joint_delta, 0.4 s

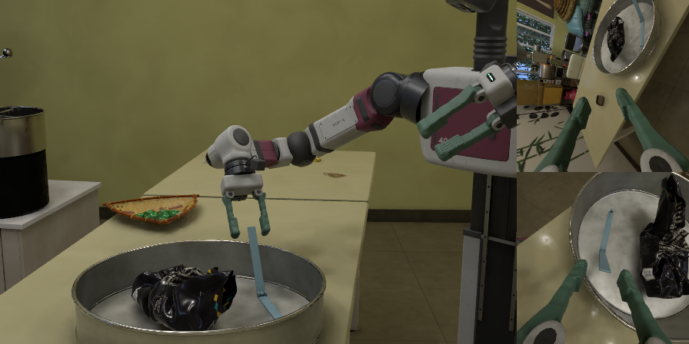R joints 11 57 84 -89 82 -67, 428 -318 127, 26 55 -79, 90 -43 0, 50. L joints 52 53 87 -91 90 102, 519 197 398, 47 -66 -58, -75 5 -66, 42. Torso joints 757. Camera 1375 762 567, -65 -73 -21, -74 67 -1

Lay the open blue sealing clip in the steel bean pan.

R494534510533499506500 L500501501500500501500
